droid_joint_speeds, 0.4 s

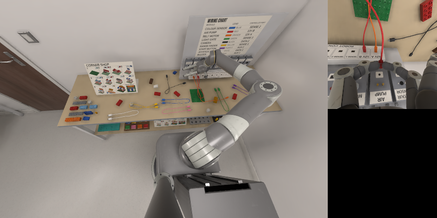R joints 63 81 76 83 -94 60 -93, 762 -204 182, 41 15 -90, -9 99 12, 5, tips 0 -19 158, 30 124 158, 0 10 161, -30 126 156. Torso joints 854. Base. Head -4 62. Camera 5 152 924, 47 -3 -88, -7 -100 0

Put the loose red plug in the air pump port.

[-0.07, 0.04, -0.02, -0.11, 0.02, -0.01, -0.04, 1.00, 0.000, 0.000, 0.000, 0.000, 0.000, 0.000, 0.000, 0.000, 0.000, 0.000, 0.000, 0.000, 0.000, 0.000, 0.000, 0.000, 0.00, 0.00]
